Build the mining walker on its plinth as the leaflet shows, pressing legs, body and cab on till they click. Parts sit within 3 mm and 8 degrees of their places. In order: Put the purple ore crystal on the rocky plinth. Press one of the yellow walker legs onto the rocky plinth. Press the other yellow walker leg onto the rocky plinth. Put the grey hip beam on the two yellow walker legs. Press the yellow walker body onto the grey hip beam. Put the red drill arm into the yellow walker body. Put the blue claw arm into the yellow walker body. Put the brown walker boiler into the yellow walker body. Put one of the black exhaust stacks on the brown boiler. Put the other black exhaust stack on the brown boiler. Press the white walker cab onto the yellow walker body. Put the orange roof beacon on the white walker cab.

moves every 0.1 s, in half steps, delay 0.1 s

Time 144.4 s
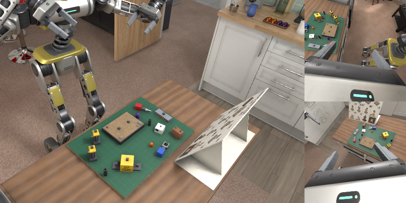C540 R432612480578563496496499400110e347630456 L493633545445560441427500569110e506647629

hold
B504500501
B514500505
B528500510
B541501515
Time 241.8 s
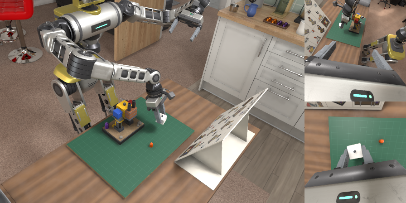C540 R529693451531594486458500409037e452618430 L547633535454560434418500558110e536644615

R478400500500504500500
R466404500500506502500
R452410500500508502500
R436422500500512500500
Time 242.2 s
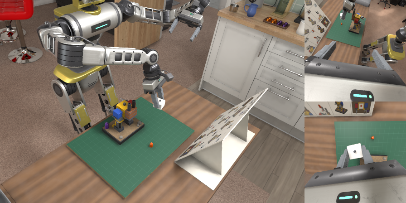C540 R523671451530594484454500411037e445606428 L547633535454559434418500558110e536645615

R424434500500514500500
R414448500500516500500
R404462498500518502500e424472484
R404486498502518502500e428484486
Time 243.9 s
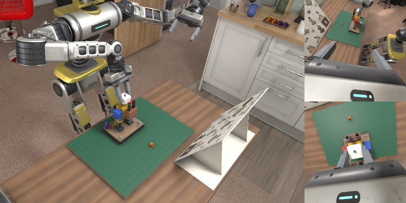C540 R487670451526594478436500423037e418602419 L547633535454560434418500558110e536645615

R500510500
R500510500
R500510500
R500514500
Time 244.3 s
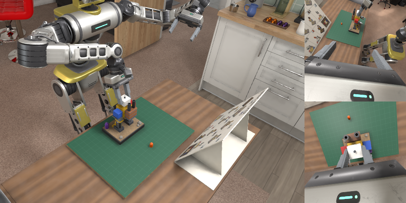C540 R487673451526594478435500424037e419603419 L547633535454560434418500558110e536645615

R500516500
R500510500
hold
hold
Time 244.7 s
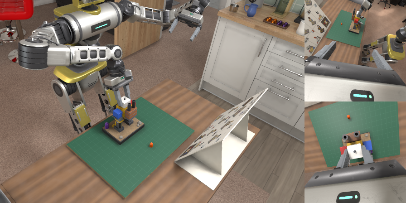C540 R487674451526594478435500424037e419604419 L547633535454560434418500558110e536644615

R500514498e502500500
R502524498e506504500
R502532496
R504538496
R504538496
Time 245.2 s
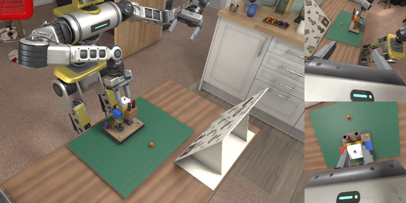C540 R487675451527594477435500424037e419604419 L547633536454560434418501558110e536645615

hold
R502528496
R500518498
R500512500
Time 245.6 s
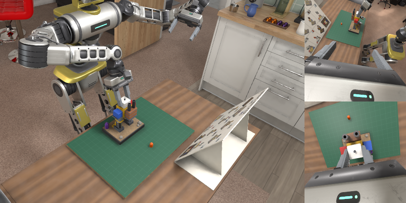C540 R487675451527593477435500424037e419604419 L547633536454559434418500558110e536645615

R500508500
hold
R500506500
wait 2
R500508500502500502517
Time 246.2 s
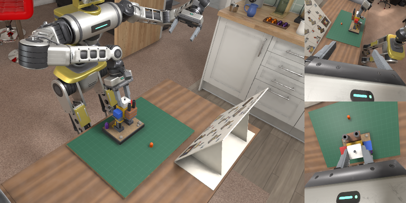C540 R487675451526594477435500424037e419604419 L547633535454560434418500558110e536645615

hold
hold
hold
R500486500
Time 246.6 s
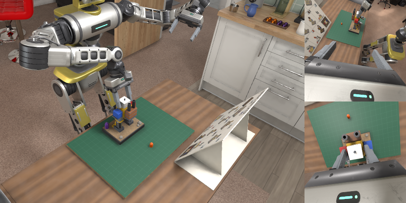C540 R488676451526594478435500424054e420605419 L547633535454560434418500558110e536645615

R500466500
R502444498500496500500
R508422494498490498500e478466508
R520424484498478496500e474472506
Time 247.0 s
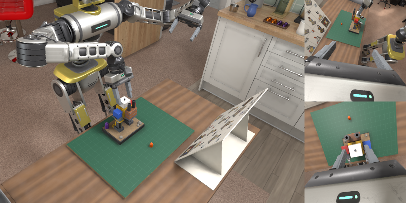C540 R488669451526594478436500423054e418602419 L547633535454560434418500558110e536645615

R536446472496464494500
R548476466496452494500
R550502464496448492500
R550518464496448490500
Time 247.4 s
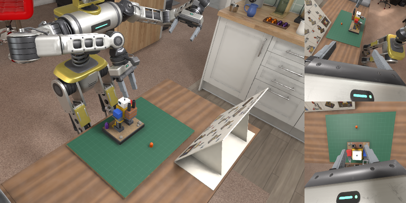C540 R495657445534593484457500410054e413600419 L547633535454559434418500558110e536644615

R548528466498448490500
R548536466498448490500
R546542466498448490500
R546550468500446490500
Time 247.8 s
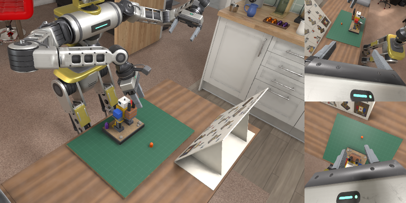C540 R506662438544590498495500400054e413608417 L547633535454560434418500558110e536644615

R546560468502446490500
R544572470502450492500
R538588474502456492500e540554502
R528594480500466492500
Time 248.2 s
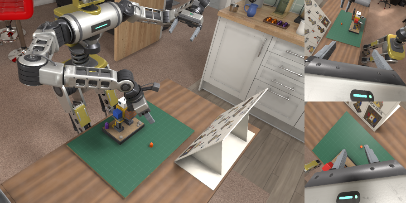C540 R515676431547586518533501406054e418618416 L547633535454560434418500558110e536644615

R514592488500480496500
R506578496500490498500
R502556498
R500534500
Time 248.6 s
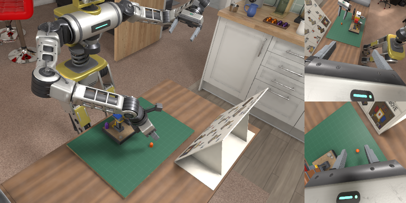C540 R520695428546585527549501413054e425630417 L547633535454560434418500558110e536645615

R500518500
hold
R500502500
hold
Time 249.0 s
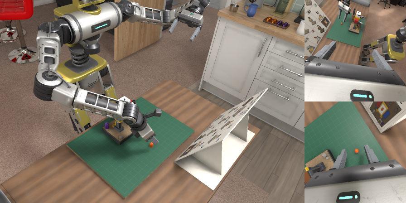C540 R520700428546585527550500413054e425632418 L547633535454560434418500558110e536645615

hold
R498512500500500500483
R498524498
R498536498
R500538500
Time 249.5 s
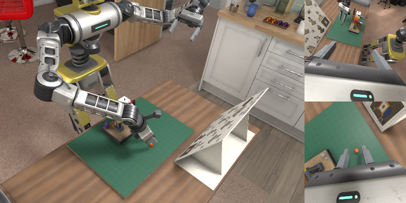C540 R519703428546585527550500413037e426634418 L547633535454560434418500558110e536645615

R500536500
R502528500
R500518500
R500508500
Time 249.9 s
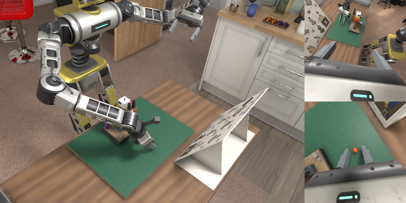C540 R519710428546585527550500413037e427638419 L547633535454560434418500558110e536645615

hold
hold
hold
R500500500500502500463
hold
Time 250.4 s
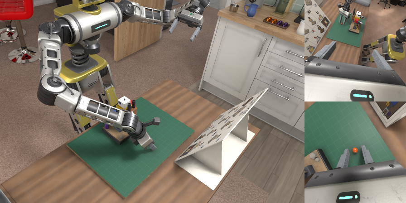C540 R519711428546585527550500413037e427638419 L547633535454560434418500558110e536645615

hold
hold
R500490498
R500472500
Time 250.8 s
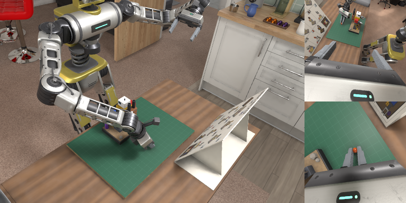C540 R519711428546585526549500413013e427638419 L547633535454560434418500558110e536645615

R500450500
R498430500
R498416502e488452492
R496410504
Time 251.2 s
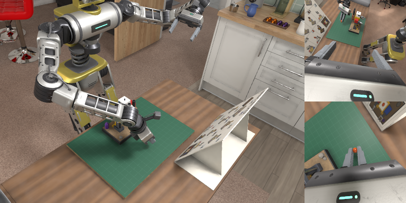C540 R519701427547585526549500413013e425633417 L547633535454560434418500558110e536645615

R492406508
R486406510
R478408516
R470412522
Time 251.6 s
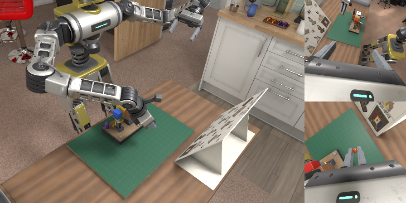C540 R518681429547585526549500413013e421623416 L547633535454559434418500558110e536644615

R460420530
R450430538
R442440544
R434450548e442478504
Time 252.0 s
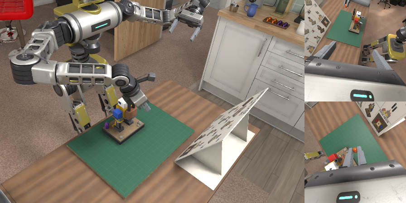C540 R509663435547584526549500413013e411616415 L547633535454559434418500558110e536644615

R430464550e440484506
R430480552
R440502546
R456526532
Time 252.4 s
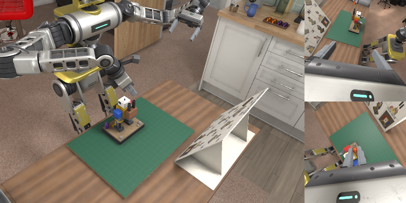C540 R494655446547584526549500413013e398613416 L547633535454559434418500558110e536645615

R476536520502498500500
R490534508
R498524502
R500512500
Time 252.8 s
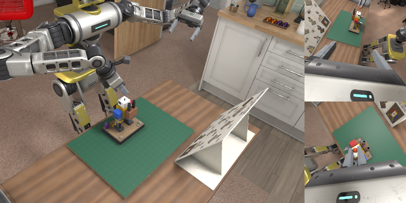C540 R488661451547584527549500413013e392616417 L547633535454559434418500558110e536645615

hold
hold
hold
R500510498
R500518498498500502500
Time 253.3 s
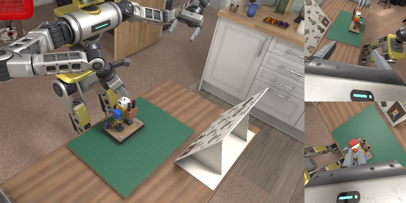C540 R487662451547584527549500413013e392616417 L547633535454560434418500558110e536645615

R500516498
R500512500
R500510500
R500512500
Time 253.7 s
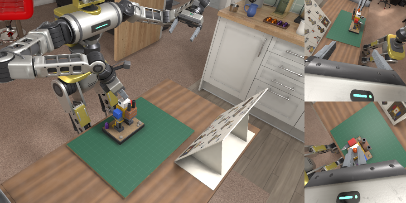C540 R488665451546585526549500413013e393617417 L547633535454560434418500558110e536645615

R500512502
R500512502
hold
R500504500
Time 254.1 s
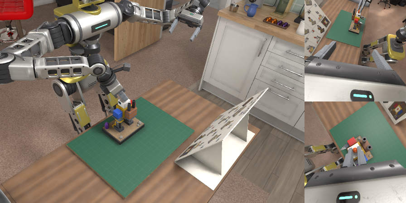C540 R488668451546585526549500413013e393618417 L547633535454560434418500558110e536645615

R500504500500500500500
hold
R500504500500500500518
hold
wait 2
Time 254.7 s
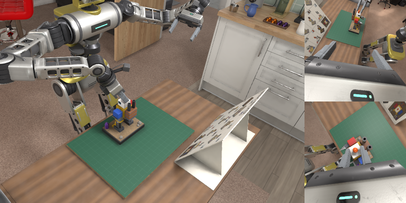C540 R487668451546585526549500413031e393618417 L547633535454560434418500558110e536645615

R500496500
R500482500
R500464500
R498442502504500496500
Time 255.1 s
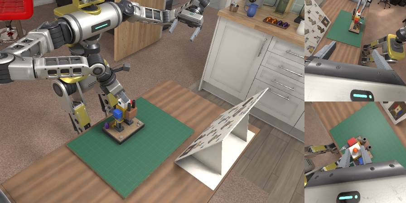C540 R488667451546585526549500413031e393618417 L547633535454560434418500558110e536645615

R494428504506500492500e478484506
R478426514506500488500e464486512
R462432524508500486500
R448452530506500488500
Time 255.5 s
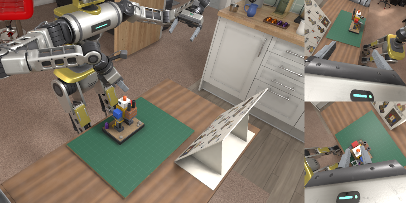C540 R485652452551581529549500413031e388615418 L547633535454559434418500558110e536644615

R444474532504500494500
R454490526
R468498518502498498500
R482500510
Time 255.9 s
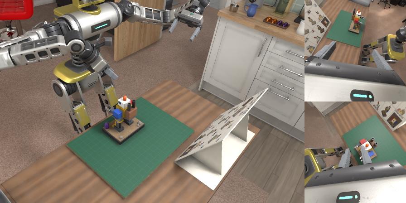C540 R474645459556577531549500413031e376618422 L547633535454559434418500558110e536645615

R492500506
R498500502
hold
hold
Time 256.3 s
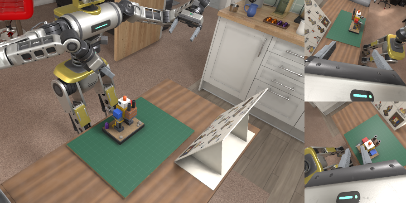C540 R472645460556576532550500413031e373619423 L547633535454559434418500558110e536645615

hold
hold
hold
hold
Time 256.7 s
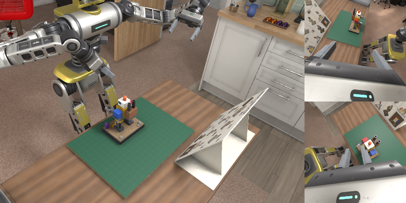C540 R472645460556576532550500413031e373619423 L547633535454560434418500558110e536645615

hold
hold
hold
hold
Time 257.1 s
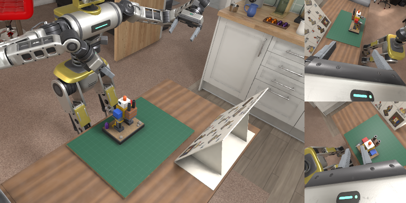C540 R472645460556576532550500413031e373619423 L547633535454560434418500558110e536645615

done
